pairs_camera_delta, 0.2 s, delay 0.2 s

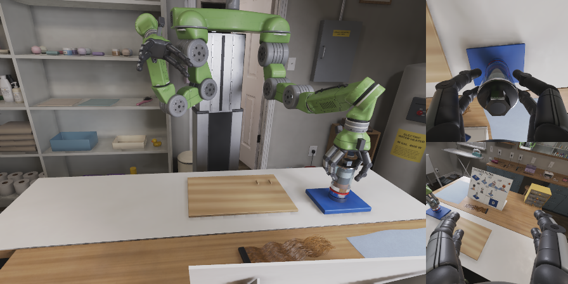R -143 -229 704, 36 73 -58, -86 2 -51, 126, tips 18 -74 147, 18 74 147, -18 74 147, -18 -74 147. L 414 102 743, -2 93 37, 100 2 2, 54, tips 18 35 147, 18 -35 147, -18 -35 146, -18 35 146. Base. Camera 468, 3 -93 -38

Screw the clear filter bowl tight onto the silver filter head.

R: position x=+0 y=+0 z=+0 index index_x=+0 index_y=+0 index_z=+0 middle middle_x=+0 middle_y=+0 middle_z=+0 ring ring_x=+0 ring_y=+0 ring_z=+0 | L: position x=+1 y=+0 z=+0 rotation rx=+1.4 ry=-45.1 rz=-18.3 grip=-1 thumb thumb_x=+0 thumb_y=+0 thumb_z=+0 index index_x=+0 index_y=+0 index_z=+0 middle middle_x=+0 middle_y=+0 middle_z=+0 ring ring_x=+0 ring_y=+0 ring_z=+0 | base forward=+0 left=+0 turn_left=+0.0
